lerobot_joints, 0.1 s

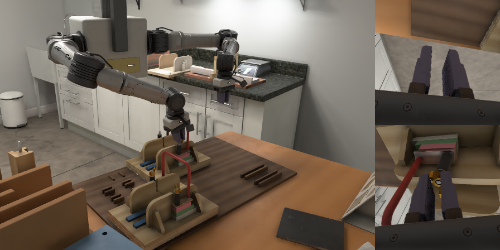R joints 89 10 -113 92 -84 55 72, 472 61 169, -8 23 -97, 10 -97 -24, 12. L joints 95 79 -106 127 84 -81 -126, 378 375 251, 0 1 -100, 9 -100 -1, 18. Torso joints 532. Base. Camera 1475 -659 698, -74 56 -36, 60 80 3
{"right_j1.pos": 89.1, "right_j2.pos": 10.1, "right_j3.pos": -112.5, "right_j4.pos": 91.7, "right_j5.pos": -84.1, "right_j6.pos": 55.0, "right_j7.pos": 72.3, "right_grip.pos": 13, "left_j1.pos": 94.8, "left_j2.pos": 78.5, "left_j3.pos": -105.9, "left_j4.pos": 127.2, "left_j5.pos": 83.8, "left_j6.pos": -80.7, "left_j7.pos": -125.8, "left_grip.pos": 19, "t1.pos": 532.4, "forward.pos": 0.0, "left.pos": 0.0, "turn_left.pos": 0.0}

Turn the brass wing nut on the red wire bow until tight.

{"right_j1.pos": 89.7, "right_j2.pos": 10.2, "right_j3.pos": -112.7, "right_j4.pos": 91.9, "right_j5.pos": -83.4, "right_j6.pos": 55.1, "right_j7.pos": 90.1, "right_grip.pos": 13, "left_j1.pos": 94.8, "left_j2.pos": 78.5, "left_j3.pos": -105.9, "left_j4.pos": 127.2, "left_j5.pos": 83.7, "left_j6.pos": -80.7, "left_j7.pos": -125.7, "left_grip.pos": 19, "t1.pos": 532.4, "forward.pos": 0.1, "left.pos": 0.0, "turn_left.pos": 0.0}
